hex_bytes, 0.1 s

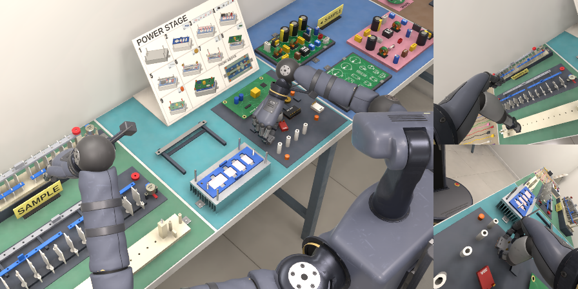R 177 1316 1187, 0 100 0, -57 0 -82, 13, tips 15 27 124, 15 67 125, 7 44 72, -10 40 65, -22 39 58. L -287 980 741, 0 100 0, 77 0 -64, 96, tips 15 12 123, 21 -106 124, 4 -106 125, -13 -107 122, -28 -104 102. Base. Camera 1333, 1 75 66, 100 -1 0

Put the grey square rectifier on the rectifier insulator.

7FF7FF7C2800800800FFF7F58107FC8007F27FB7FF8017E98008007EA800800800800800800800800800000800800800800800800800800800800800800800800800800800800
